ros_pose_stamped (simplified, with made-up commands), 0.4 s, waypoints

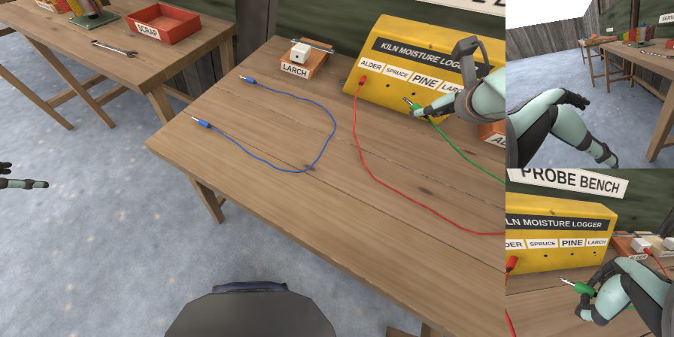R 544 -374 86, 47 26 -84, 30 -95 -12, 6, tips 15 24 90, 15 47 91, 6 38 53. L 427 430 51, 54 -21 -81, -39 -92 -3, 81, tips 13 10 103, 18 -89 104, 3 -89 105. Base. Camera 248 -3 357, 52 -2 -85, -3 -100 1
right_pose: {position: {x: 0.5439, y: -0.3743, z: 0.0857}, orientation: {x: -0.951, y: -0.132, z: -0.263, w: 0.098}}
right_gripper: {position: 0.0057}
right_thumb: {thumb_x: 0.0148, thumb_y: 0.0243, thumb_z: 0.0899}
right_index: {index_x: 0.0154, index_y: 0.0472, index_z: 0.0914}
right_middle: {middle_x: 0.0056, middle_y: 0.0381, middle_z: 0.0530}
left_pose: {position: {x: 0.4270, y: 0.4302, z: 0.0514}, orientation: {x: 0.932, y: -0.195, z: 0.301, w: 0.049}}
left_gripper: {position: 0.0806}
left_thumb: {thumb_x: 0.0127, thumb_y: 0.0103, thumb_z: 0.1033}
left_index: {index_x: 0.0178, index_y: -0.0890, index_z: 0.1043}
left_middle: {middle_x: 0.0034, middle_y: -0.0895, middle_z: 0.1053}
base: {forward: 0.0000, left: 0.0000, turn_left: 0.000}

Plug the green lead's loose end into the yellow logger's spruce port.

right_pose: {position: {x: 0.5632, y: -0.3529, z: 0.0857}, orientation: {x: -0.958, y: 0.013, z: -0.268, w: 0.098}}
right_gripper: {position: 0.0015}
right_thumb: {thumb_x: 0.0148, thumb_y: 0.0249, thumb_z: 0.0892}
right_index: {index_x: 0.0159, index_y: 0.0432, index_z: 0.0893}
right_middle: {middle_x: 0.0056, middle_y: 0.0371, middle_z: 0.0538}
left_pose: {position: {x: 0.4271, y: 0.4310, z: 0.0510}, orientation: {x: 0.933, y: -0.190, z: 0.301, w: 0.045}}
base: {forward: 0.0006, left: 0.0007, turn_left: 0.000}
